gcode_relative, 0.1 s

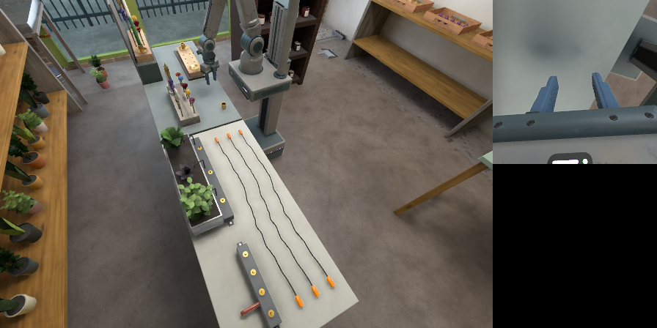R 348 15 87, 0 -1 -100, -92 -39 1, 47. Base. Camera 712 1116 873, -28 -48 -83, -88 47 4

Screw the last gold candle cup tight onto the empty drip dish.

G91 G1 X-1.1 Y23.5 Z-1.4 A0.1 B0.1 C8.1 S47.2
